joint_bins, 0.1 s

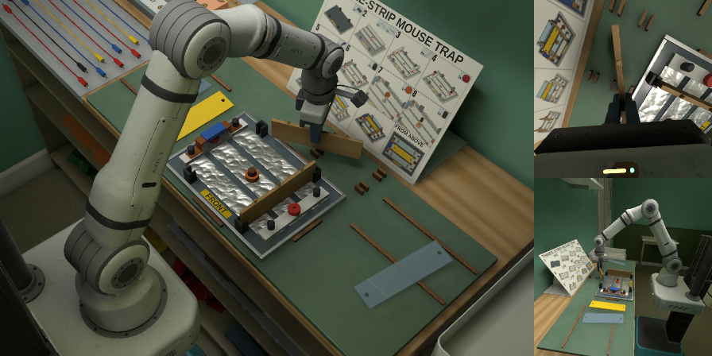R joints -5 29 103 0 48 64, 589 45 96, 1 0 -100, -86 -52 -1, 7. Torso joints 486. Base. Camera -121 -663 1181, 39 49 -78, 77 -63 -1

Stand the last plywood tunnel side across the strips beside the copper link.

122 122 136 128 126 113 1 128 128 128 128
